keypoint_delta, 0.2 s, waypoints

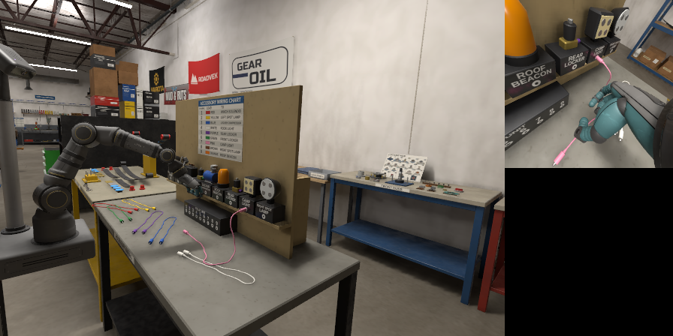R -241 309 1150, 8 89 44, 83 18 -52, 14, tips 14 21 90, 14 59 91, 5 37 63. Base. Camera 1383, 1 15 99, 100 -4 0

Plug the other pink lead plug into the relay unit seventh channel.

R508520506458504479460498514t500500500i500500500m500501501 B500501500
